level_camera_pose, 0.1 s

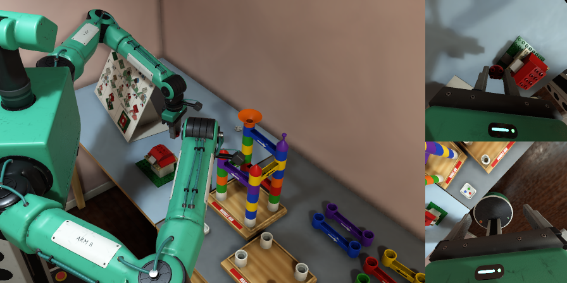R -14 866 792, 0 100 0, 8 0 -100, 110. L -119 1101 1328, 0 100 0, -43 0 -90, 31. Base. Camera 1234, 1 65 76, 100 -2 0
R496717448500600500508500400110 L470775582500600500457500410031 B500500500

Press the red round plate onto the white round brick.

R496716448500600500508500400110 L460773585500600500434500425020
